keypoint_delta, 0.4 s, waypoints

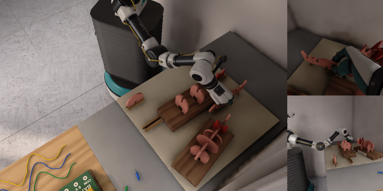R 352 916 540, 37 89 26, 58 0 -82, 5, tips 15 35 124, 24 55 125, 6 56 125, -9 40 59, -19 36 59. Base. Camera 1008, -3 85 52, 100 3 0

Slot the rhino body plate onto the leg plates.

R465392502503501494496501501t501510497i499495498m500497499r500500499l501500500 B500500500
